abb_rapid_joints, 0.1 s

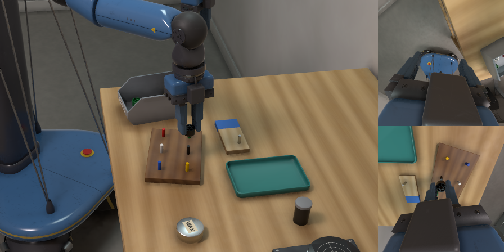R joints 6 45 49 -3 -89 34, 695 -294 92, 8 -6 -100, -65 -76 0, 24. L joints -17 20 96 0 -113 17, 530 73 112, 5 -2 -100, 0 -100 2, 94. Torso joints 695. Camera 1172 -1301 902, -35 73 -59, 89 45 4
T_ROB_R: MoveAbsJ [6.2,44.8,49.3,-3.0,-89.4,33.9], vmax, fine, tool0;
T_ROB_R: g_MoveTo 24.0;
T_ROB_L: MoveAbsJ [-17.5,19.8,96.1,0.2,-112.6,17.5], vmax, fine, tool0;
T_ROB_L: g_MoveTo 94.0;
Set_torso [694.7];

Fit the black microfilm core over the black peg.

T_ROB_R: MoveAbsJ [6.2,45.0,47.6,-3.0,-87.9,34.0], vmax, fine, tool0;
T_ROB_R: g_MoveTo 19.1;
